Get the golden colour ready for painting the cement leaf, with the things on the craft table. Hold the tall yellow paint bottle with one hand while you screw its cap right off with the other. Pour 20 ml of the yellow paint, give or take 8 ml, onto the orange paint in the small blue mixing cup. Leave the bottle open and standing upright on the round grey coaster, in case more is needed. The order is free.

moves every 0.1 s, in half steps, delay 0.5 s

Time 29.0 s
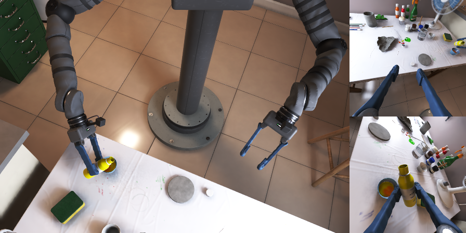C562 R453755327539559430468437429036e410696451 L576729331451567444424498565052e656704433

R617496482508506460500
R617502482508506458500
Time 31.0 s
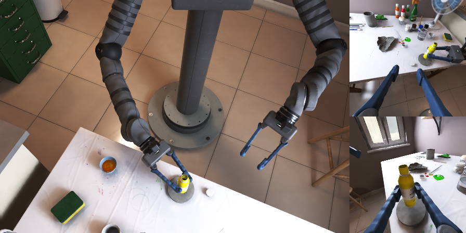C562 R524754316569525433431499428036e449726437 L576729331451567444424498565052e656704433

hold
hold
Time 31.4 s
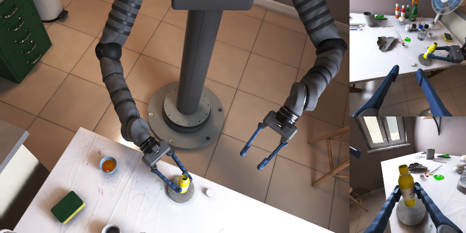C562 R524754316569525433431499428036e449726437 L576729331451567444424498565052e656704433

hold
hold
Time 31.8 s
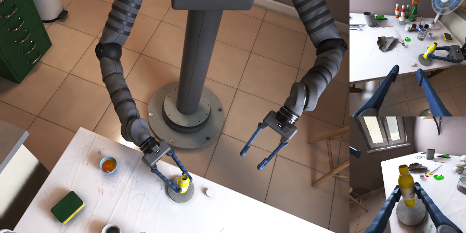C562 R524754316569525433431499428036e449726437 L576729331451567444424498565052e656704433

hold
hold
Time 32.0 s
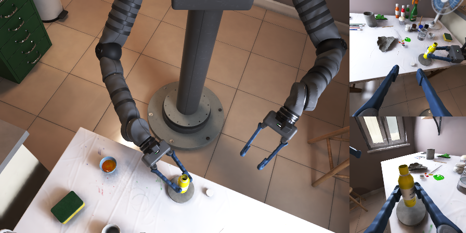C562 R524754316569525433431499428036e449726437 L576729331451567444424498565052e656704433

hold
hold
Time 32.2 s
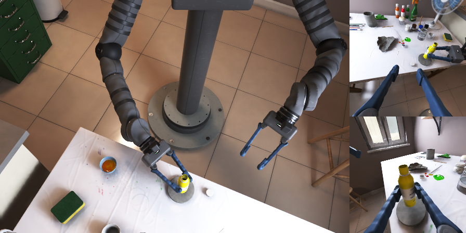C562 R524754316569525433431499428036e449726437 L576729331451567444424498565052e656704433

hold
hold
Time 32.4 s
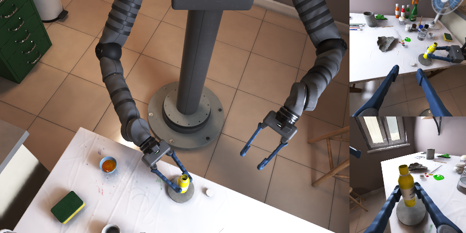C562 R524754316569525433431499428036e449726437 L576729331451567444424498565052e656704433

R500510500
R500520500
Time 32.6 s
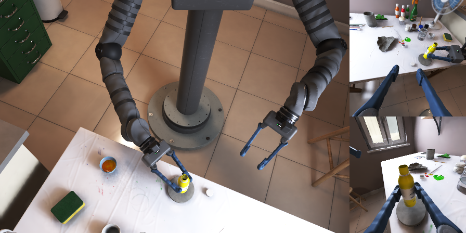C562 R524754316569525433431499428036e449726437 L576729331451567444424498565052e656704433

R500528500
R500528500500502500500
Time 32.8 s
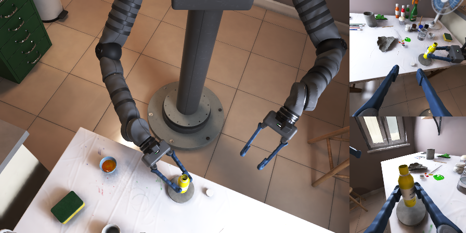C562 R524754316569525433431499428036e449726437 L576729331451567444424498565052e656704433

R498524499
R500518500
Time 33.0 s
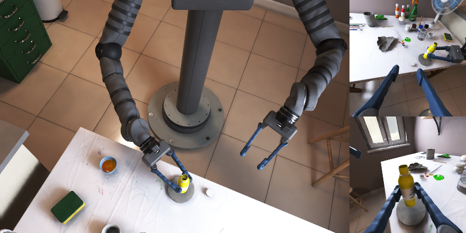C562 R524754316569525433431498428036e449726437 L576729331451567444424498565052e656704433

R500512500
hold
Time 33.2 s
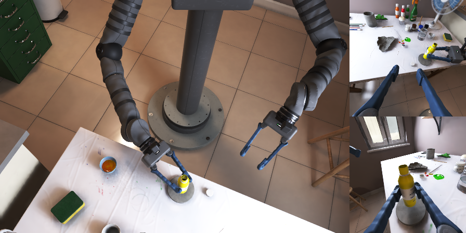C562 R524756316569525433431499428036e451727437 L576729331451567444424498565052e656704433

hold
hold
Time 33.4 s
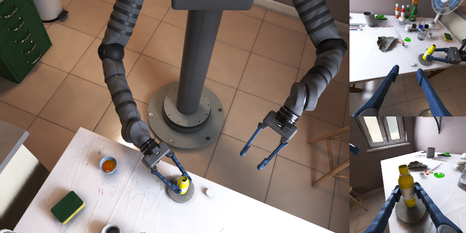C562 R524759316569525432430499428036e452728437 L576729331451567444424498565052e656704433

hold
R499504502500500500536
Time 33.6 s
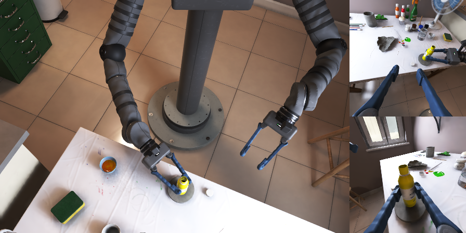C562 R524760315569525432430499429036e453728437 L576729331451567444424498565052e656704433

hold
hold
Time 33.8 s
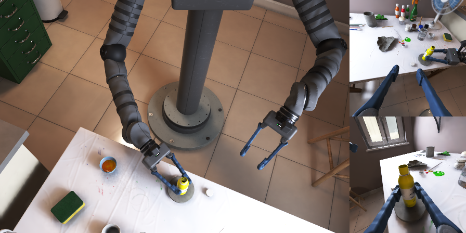C562 R524760315569525432430499429036e453728437 L576729331451567444424498565052e656704433

hold
hold
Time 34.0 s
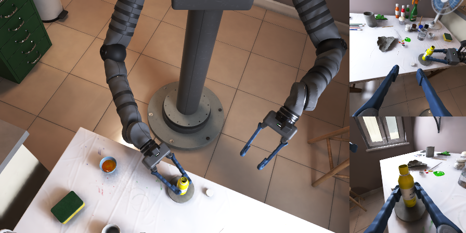C562 R524760315569525432430499429036e453728437 L576729331451567444424498565052e656704433

hold
hold
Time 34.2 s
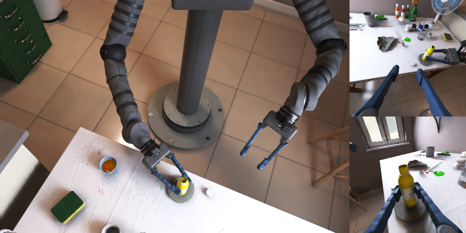C562 R524760315569525432430499429036e453729438 L576729331451567444424498565052e656704433

hold
R491498507
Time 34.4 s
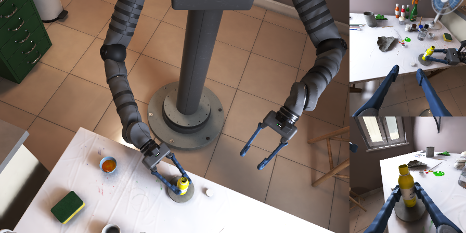C562 R524761316569525432430499429045e453729438 L576729331451567444424498565052e656704433

R476492521
R453480543502500501500
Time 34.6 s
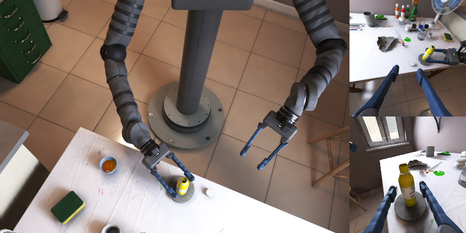C562 R524761316569525432430499429072e453729438 L576729331451567444424498565052e656704433

R435466564503500503500
R424452575507500505500
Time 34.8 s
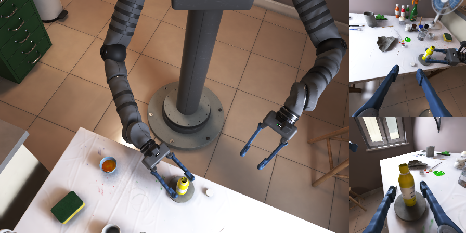C562 R524761316569525432430499429072e453729438 L576729331451567444424498565052e656704433

R421440580510498508500
R430440573510498508500
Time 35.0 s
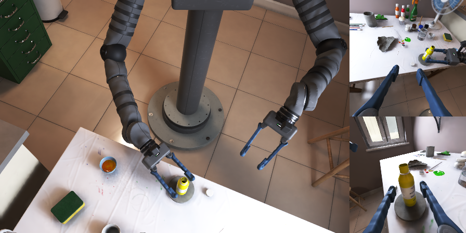C562 R523761316569525432430499429072e451729439 L576729331451567444424498565052e656704433

R443448558508498507500
R464466540507498505500
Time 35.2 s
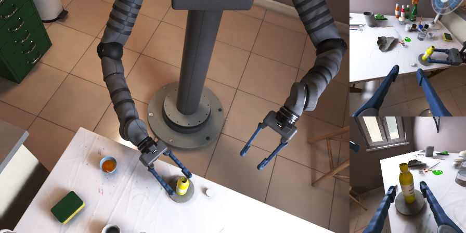C562 R519759320568526432430499429072e443727443 L576729331451567444424498565052e656704433

hold
R494494506
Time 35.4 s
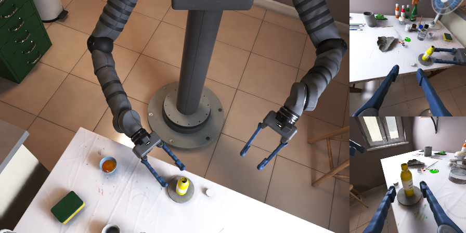C562 R512754328568529432429499429072e431721448 L576729331451567444424498565052e656704433

hold
hold
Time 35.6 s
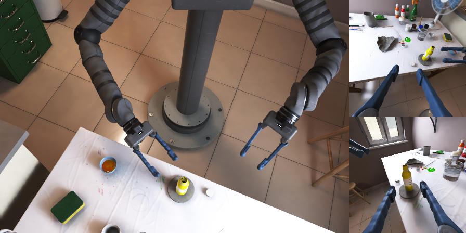C562 R505749334567533433430499429072e422714452 L576729331451567444424498565052e656704433

hold
hold
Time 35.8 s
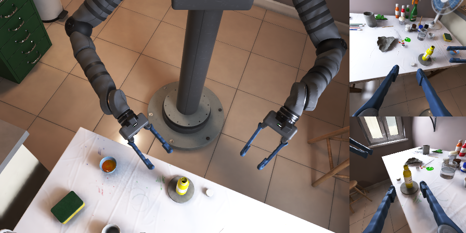C562 R502746337567535434430499429072e419711453 L576729331451567444424498565052e656704433

hold
hold
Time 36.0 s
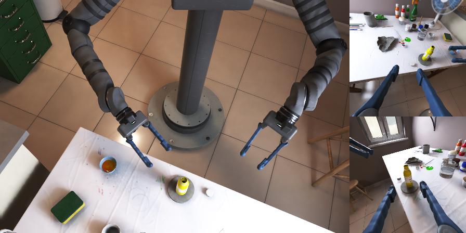C562 R502746338567535434430500429072e419711453 L576729331451567444424498565052e656704433

hold
hold
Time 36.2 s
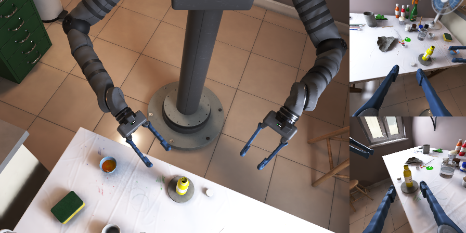C562 R502746338567535435430500428072e419711453 L576729331451567444424498565052e656704433

hold
hold
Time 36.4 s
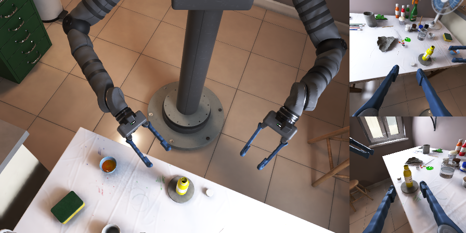C562 R502746338567535435430500428072e419711453 L576729331451567444424498565052e656704433

hold
hold
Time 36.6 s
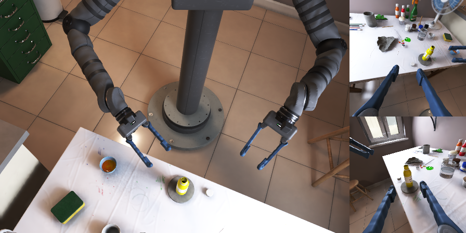C562 R502746338567535435430500428072e419711453 L576729331451567444424498565052e656704433

hold
hold
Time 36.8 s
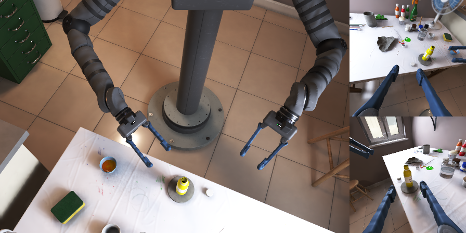C562 R502746338567535435430500428072e419711453 L576729331451567444424498565052e656704433

hold
hold
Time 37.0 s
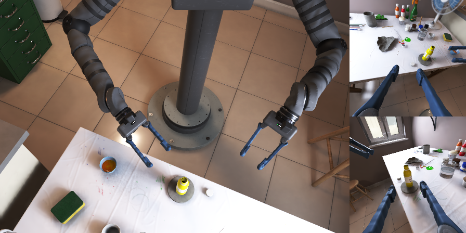C562 R502746338567535435430500428072e419711453 L576729331451567444424498565052e656704433

hold
hold
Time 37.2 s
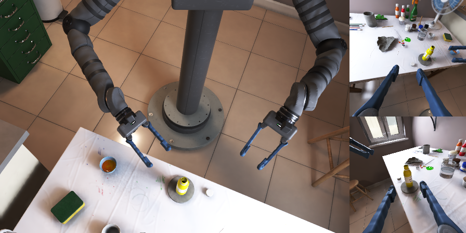C562 R502746338567535435430500428072e419711453 L576729331451567444424498565052e656704433

hold
hold
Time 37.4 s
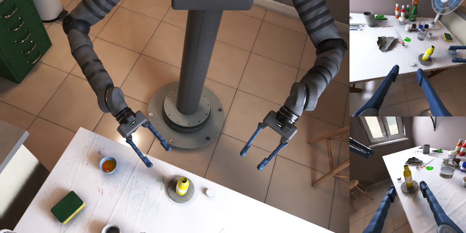C562 R502746338567535435430500428072e419711453 L576729331451567444424498565052e656704433

done
